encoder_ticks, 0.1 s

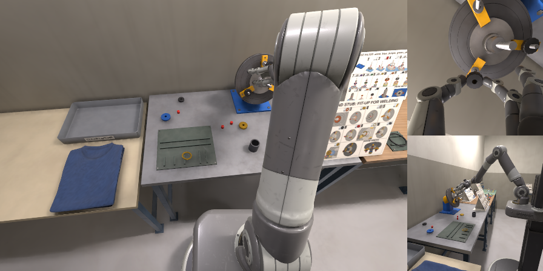R joints -4 28 -31 109 109 46 102, 783 -157 1189, 90 10 -43, -31 84 -44, 33, tips 0 -30 175, 30 95 176, 0 26 178, -30 94 176. Torso joints 834. Base. Head 0 54. Camera 14 156 1693, 59 0 -81, 0 -100 0
2004,2368,1699,3290,3284,2567,3208,33,0,-30,175,30,95,176,0,26,178,-30,94,176,834,0,0,2048,2047,2661

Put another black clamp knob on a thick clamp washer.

2003,2379,1700,3282,3296,2567,3202,18,0,-19,172,30,95,176,0,9,172,-30,94,176,834,0,0,2048,2047,2661
